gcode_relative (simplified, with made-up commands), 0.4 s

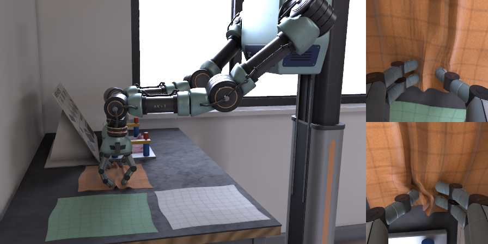R 609 -89 17, 3 4 -100, 100 1 3, 23, tips 0 -20 145, 12 20 147, -12 19 146. L 611 89 17, 3 -4 -100, -100 -1 -3, 24, tips 0 21 145, 12 -21 147, -12 -19 146. Base. Camera 650 1231 426, -21 -96 -19, -98 21 1

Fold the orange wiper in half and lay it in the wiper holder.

T1 G91 G1 X0.3 Y0.0 Z-0.3 A0.0 B0.0 C0.0 S5.7
T1 M100 (thumb) 0.0 11.2 -3.7
T1 M100 (index) 0.0 -6.4 -3.0
T1 M100 (middle) 0.0 -10.7 -2.5
T2 G91 G1 X-0.3 Y-0.4 Z0.3 A0.0 B0.0 C0.0 S0.0
T2 M100 (thumb) 0.0 -13.8 -4.9
T2 M100 (index) 0.0 10.5 -3.8
T2 M100 (middle) 0.0 10.9 -3.7
